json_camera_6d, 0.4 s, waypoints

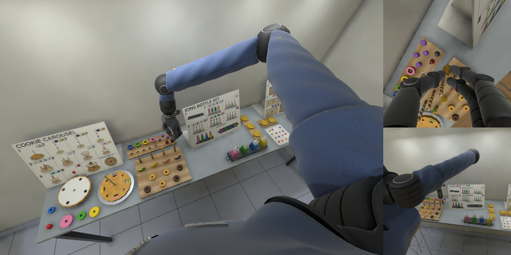R -118 48 916, -1 63 78, 81 47 -36, 5, tips 0 -15 177, 15 15 178, -15 10 177. Base. Head -15 50. Camera 890, 0 -64 -77
{"arm": {"position": [-0.118, 0.048, 0.916], "rotation": [0.592, -0.621, 0.513, 0.806, 0.467, -0.364], "gripper": 0.005, "thumb": [0.000, -0.015, 0.177], "index": [0.015, 0.015, 0.178], "middle": [-0.015, 0.010, 0.177]}, "base": [0.000, 0.000, 0.000], "head": [-0.260, 0.873]}

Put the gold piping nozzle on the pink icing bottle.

{"arm": {"position": [0.045, 0.056, 0.880], "rotation": [0.592, -0.619, 0.516, 0.806, 0.459, -0.374], "gripper": 0.002, "thumb": [0.000, -0.013, 0.176], "index": [0.015, 0.013, 0.177], "middle": [-0.015, 0.010, 0.178]}, "base": [0.000, 0.000, 0.000], "head": [-0.257, 0.874]}
